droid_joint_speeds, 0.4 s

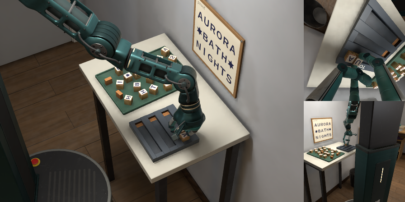R joints 18 41 33 -21 -59 -124, 548 -162 46, -12 25 -96, -39 88 27, 32, tips 0 30 107, 19 11 157, -19 11 157. Torso joints 791. Base. Camera 391 -1190 1357, 4 67 -74, 100 -8 -2

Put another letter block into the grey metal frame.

[0.01, 0.08, -0.19, -0.02, 0.11, 0.04, 0.88, 0.000, 0.000, 0.000, 0.000, 0.000, 0.000, 0.000, 0.000, 0.000, 0.000, 0.000, 0.000, 0.000]
